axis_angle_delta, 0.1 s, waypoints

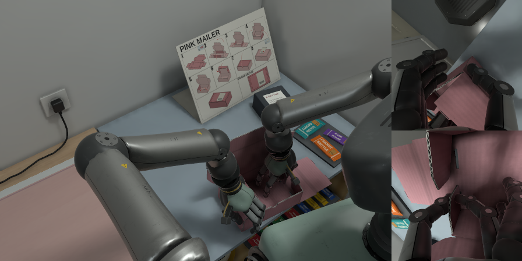R 508 -194 38, 5 -27 -96, -10 96 -27, 0, tips 0 -12 145, 23 78 145, 0 3 144, -23 78 145. L 385 -6 73, -28 -27 -92, 64 66 -39, 31, tips 0 26 145, 23 -23 146, 0 -23 146, -23 -23 146. Base. Camera -78 323 1059, 63 -24 -74, -35 -94 0

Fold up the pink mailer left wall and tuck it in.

right position: 0.0 0.0 -0.7; rotation: -0.99 -0.04 0.15 1.5; thumb: 0.0 2.5 -1.4; index: 0.0 0.0 0.0; middle: 0.0 -3.2 -2.3; ring: 0.0 0.0 0.0
left position: 0.3 0.1 0.4; rotation: -0.76 0.62 -0.22 7.9; gripper: 5.3; thumb: 0.0 1.3 0.0; index: 0.0 -0.9 0.0; middle: 0.0 -0.9 0.0; ring: 0.0 -0.9 0.0
base: 0.0 0.0 0.0
